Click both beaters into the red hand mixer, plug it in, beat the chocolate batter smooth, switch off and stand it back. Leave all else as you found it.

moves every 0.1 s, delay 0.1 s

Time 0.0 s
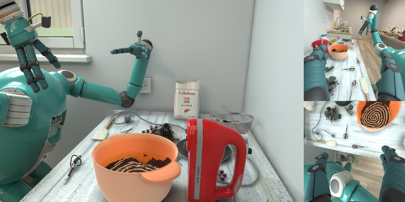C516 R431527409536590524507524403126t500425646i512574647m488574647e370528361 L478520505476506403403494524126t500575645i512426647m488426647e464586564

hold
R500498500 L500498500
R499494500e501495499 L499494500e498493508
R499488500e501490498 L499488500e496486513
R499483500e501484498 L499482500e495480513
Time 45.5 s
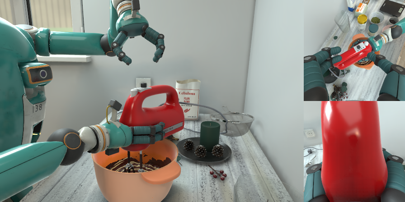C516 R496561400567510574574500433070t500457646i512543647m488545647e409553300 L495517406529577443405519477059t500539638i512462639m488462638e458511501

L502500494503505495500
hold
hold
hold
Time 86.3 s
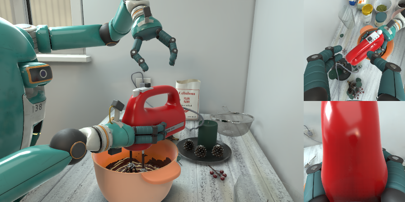C516 R497562402566510574575500433070t500457646i512543647m488545647e406561305 L505519417530577443405524482060t500540646i512462646m488462647e455502512

hold
hold
L504504491
L508509482
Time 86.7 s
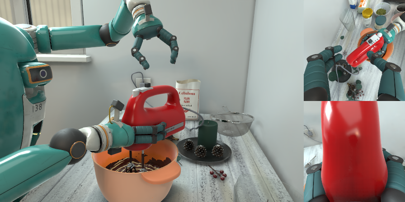C516 R497562402566510574575500433070t500457646i512543647m488545647e406561305 L507520415530577443405524482060t500540646i512462646m488462647e455502510

L508510479
L508510482
L505512489
L501513495
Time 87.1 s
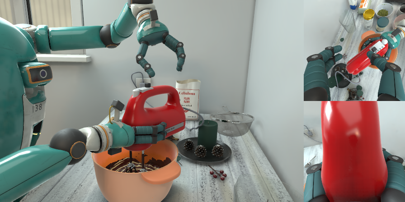C516 R497562402566510574575500433070t500457646i512543647m488545647e406561305 L510525409530577444405524482060t500540646i512462646m488462647e457504504

L498508498
L497503497
L495500495
L493500493
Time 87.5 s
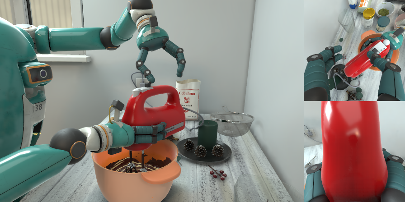C516 R497562402566510574575500433070t500457646i512543647m488545647e406561305 L508527407531577444405525481059t500538646i512462646m488462647e457505503

L492500492
L491500492
L492500492
L492500492t500502500
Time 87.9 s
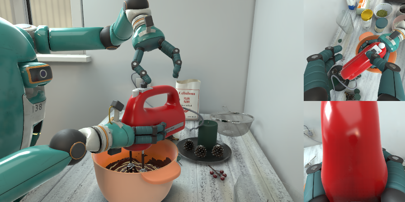C516 R497562402566510574575500433070t500457646i512543647m488545647e406561305 L505527403530577443405524482058t500538646i512462646m488462647e458505502

L492499492
L493499493
L495500495t500503500
R500498501 L498500498
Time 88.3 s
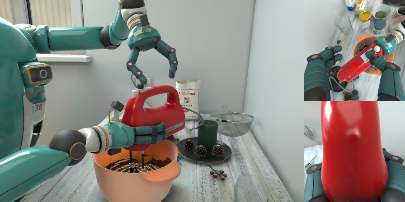C516 R497562402566509574575500433070t500457646i512543647m488545647e406561305 L503526401531577444405525482056t500536645i512462646m488462647e458504500

L503496503t500506501
L507491509
L511486514
L512485514t500499500
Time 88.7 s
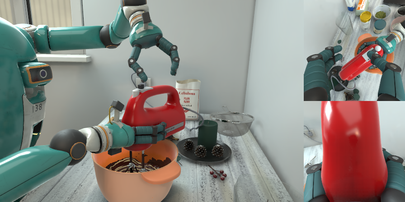C516 R497562402566510574575500433070t500457646i512543647m488545647e406561306 L507522405531577443405524482062t500541646i512462646m488462647e458503502

L508490509
hold
hold
L499499500
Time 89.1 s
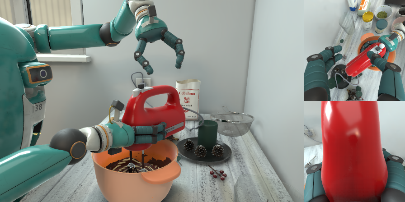C516 R497562402566510574575500433070t500457646i512543647m488545647e406561305 L508521407530577443405524482060t500540646i512462646m488462647e457502502

hold
hold
hold
hold
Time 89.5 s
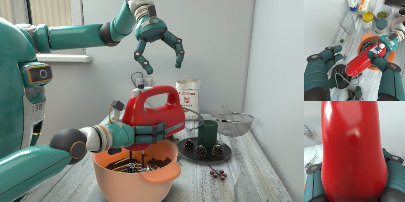C516 R497562402566510574575500433070t500457646i512543647m488545647e406561305 L508521407531577443405524482060t500540646i512462646m488462647e457502502

hold
hold
hold
hold
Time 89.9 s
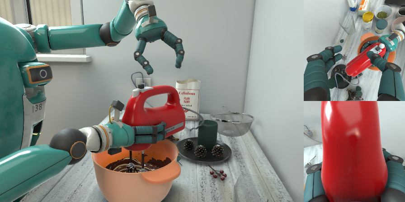C516 R497562402566510574575500433070t500457646i512543647m488545647e406561305 L508521407531577443405524482060t500540646i512462646m488462647e457502502

hold
hold
hold
hold
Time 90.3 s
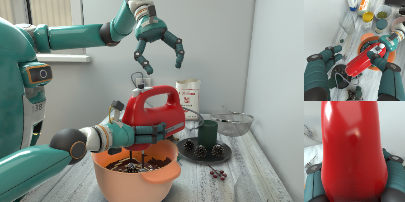C516 R497562402566510574575500433070t500457646i512543647m488545647e406561305 L508521407531577443405524482060t500540646i512462646m488462647e457502502

hold
hold
hold
hold
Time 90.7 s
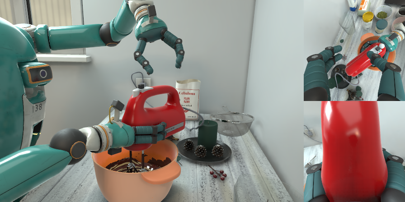C516 R497562402566510574575500433070t500457646i512543647m488545647e406561305 L508521407531577443405524482060t500540646i512462646m488462647e457502502

hold
hold
hold
hold
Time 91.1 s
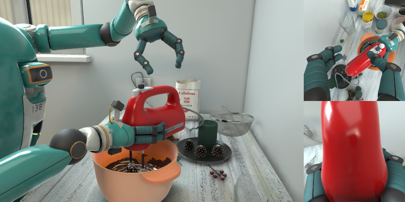C516 R497562402566510574575500433070t500457646i512543647m488545647e406561305 L508521407531577443405524482060t500540646i512462646m488462647e457502502

hold
hold
hold
hold
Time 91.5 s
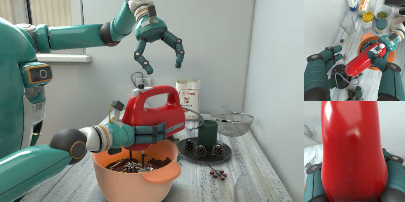C516 R497562402566510574575500433070t500457646i512543647m488545647e406561305 L508521407531577443405524482060t500540646i512462646m488462647e457502502

hold
hold
hold
hold
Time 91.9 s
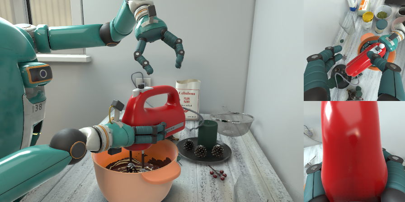C516 R497562402566510574575500433070t500457646i512543647m488545647e406561305 L508521407531577443405524482060t500540646i512462646m488462647e457502502

hold
hold
hold
R506498507 L481497512504507502500
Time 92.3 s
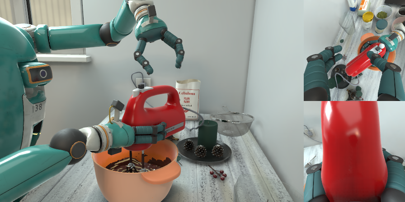C516 R497562402566510574575500433070t500457646i512543647m488545647e406561305 L507521407530577444404524483060t500540646i512462646m488462647e457502502

R511498513 L462495524507514503500
R512497516500500500500 L457498530507515502500
R508498515 L461506528506513501500
R504498513 L466518523504509499500
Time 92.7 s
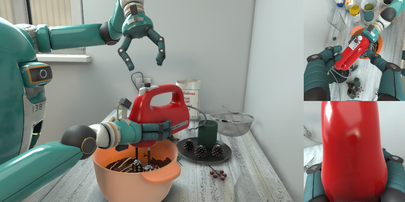C516 R502562408566511574575500434070t500457646i512543647m488545647e412566311 L491521418518582446403523503060t500540646i512462646m488462647e454501513

R501498511 L472529519502504496500
R498498510 L480541516500499493500
R496497508 L484549515498497492500
R494498505 L485552513497496491500
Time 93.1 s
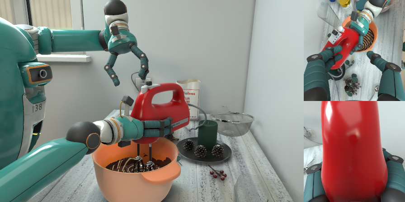C516 R501562412566511574575500433070t500457646i512543647m488545647e412570316 L481540426527580446406534503060t500540646i512462646m488462647e449512526

R492497502501501499500 L485551512497495491500
R490497500 L485551512497495490500
R490498498501500499500 L487547512497496491500
R490498496 L491529507498497495500
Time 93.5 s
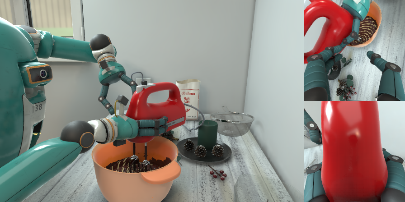C516 R497562412567510574574500433070t500457646i512543647m488545647e408572317 L476561431541573445411546495060t500540646i512462646m488462647e440528535

R490498494501500499500 L497510502500499498500
R490498492501500499500
R490498490 L500500500
R489498490501500499500
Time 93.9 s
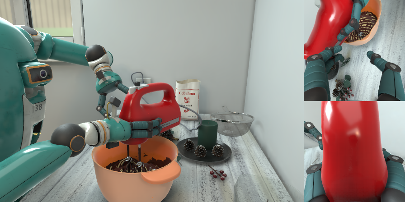C516 R494562409567509574574500433070t500457646i512543647m488545647e404570313 L476562431541573446412547495060t500540646i512462646m488462647e439530536

R489498490
R490498490501500499500
R491498489
R492498488501499499500
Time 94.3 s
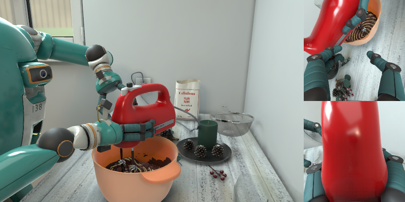C516 R489562404567508574574500433070t500457646i512543647m488545647e398567309 L476562431541573446412546495060t500540646i512462646m488462647e439530536

R493497487
R495498487501500499500
R497498487
R499497488
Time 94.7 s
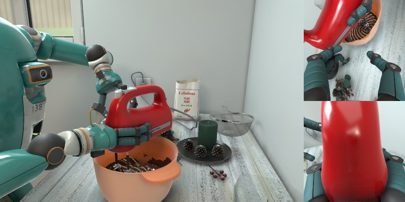C516 R487561398567507574574500433070t500457646i512543647m488545647e395560302 L476562431541573446412546495060t500540646i512462646m488462647e439530536

R501497488501500499500
R504498488
R506499489
R508498492
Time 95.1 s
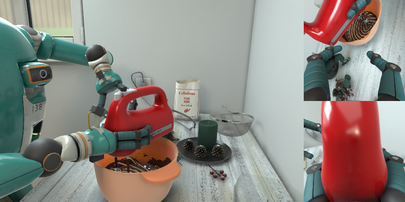C516 R489562393567506574574500433070t500457646i512543647m488545647e396553298 L476562431541573446412546495060t500540646i512462646m488462647e439530536

R511497494
R513497496
R514498499500500500500
R516498502
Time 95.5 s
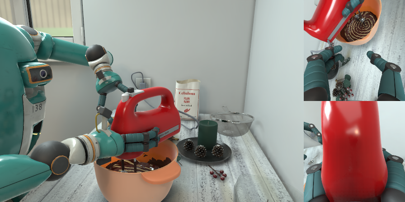C516 R494562392567506574574500433070t500457646i512543647m488545647e402549297 L476562431541573446412546495060t500540646i512462646m488462647e439530536

R517498506
R517498510499500500500
R516498513
R514497515
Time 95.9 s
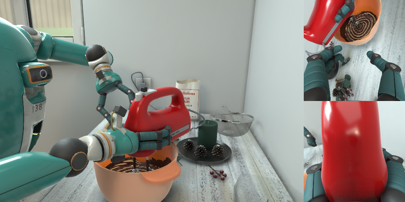C516 R502562396566507575575500434070t500457646i512543647m488545647e410552300 L476562431541573446412546495060t500540646i512462646m488462647e439530536

R512498516499501500500
R508498518
R505498518
R501498517500500501500
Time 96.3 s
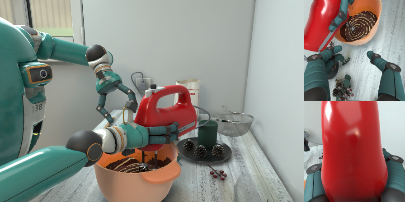C516 R506562404567509574574500433070t500457646i512543647m488545647e414561307 L476562431541573446412546495060t500540646i512462646m488462647e439530536

R498498515
R495498513
R492498511
R490498509
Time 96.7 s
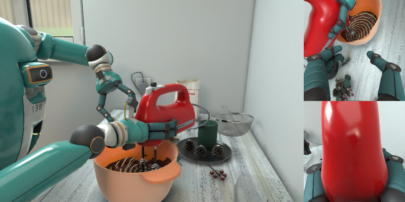C516 R504562410567510574574500433070t500457646i512543647m488545647e414567313 L476562431541573446412546495060t500540646i512462646m488462647e439530536

R489498506e494506503
R488497503e492503500
R487498501
R487497499501500499500
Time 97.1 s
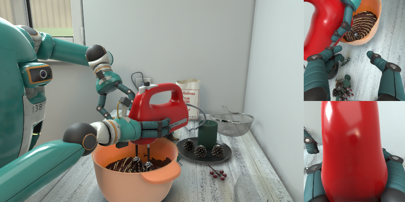C516 R498562411567509574574500433070t500457646i512543647m488545647e410569314 L476562431541573446412547495060t500540646i512462646m488462647e439530536

R487499497501500499500
R487497496
R487498494
R487498492501500499500
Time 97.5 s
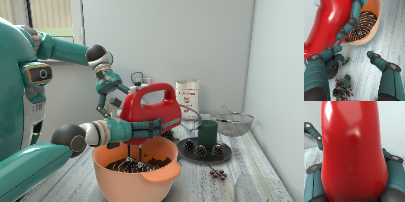C516 R493562408567509574574500433070t500457646i512543647m488545647e404569312 L476562431541573446412546495060t500540646i512462646m488462647e439530536

R488498490
R490498490501499499500
R491498489
R492498488501500499500
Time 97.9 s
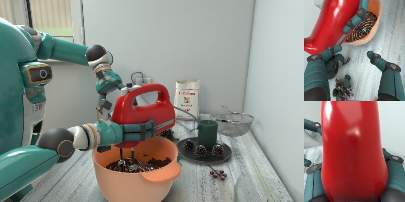C516 R489562404566508574575500433070t500457646i512543647m488545647e399565307 L476562431541573446412546495060t500540646i512462646m488462647e439530536

R493498487
R495498487
R497497488501500499500
R500497488
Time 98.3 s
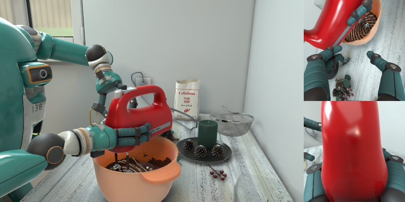C516 R487561399567507574574500433070t500457646i512543647m488545647e396559302 L476562431541573446412546495060t500540646i512462646m488462647e439530536

R502498488
R504498488
R506498490
R508498492
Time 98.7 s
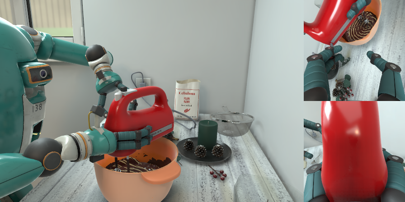C516 R489562393567506574574500433070t500457646i512543647m488545647e397553298 L476562431541573446412546495060t500540646i512462646m488462647e439530536

R510497494
R513498496
R514498499
R516498502500500500500
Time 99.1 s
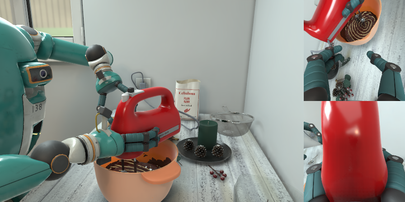C516 R495562392567506574574500433070t500457646i512543647m488545647e402550297 L476562431541573446412546495060t500540646i512462646m488462647e439530536

R517497505
R517498509499500500500
R515498512
R509498508
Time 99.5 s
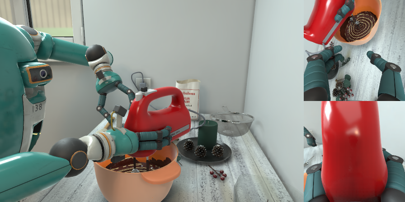C516 R502562395566507574575500433070t500457646i512543647m488545647e410552300 L476562431541573446412546495060t500540646i512462646m488462647e439530536

hold
R499498500
hold
hold
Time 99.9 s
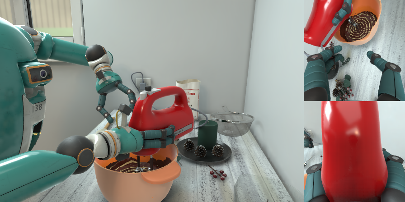C516 R502562396566507574575500433070t500457646i512543647m488545647e410553300 L476562431541573446412546495060t500540646i512462646m488462647e439530536

hold
hold
hold
hold
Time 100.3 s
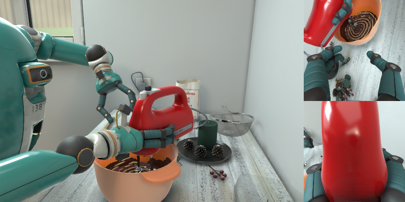C516 R502562396566507574575500433070t500457646i512543647m488545647e410553300 L476562431541573446412546495060t500540646i512462646m488462647e439530536

hold
hold
hold
hold
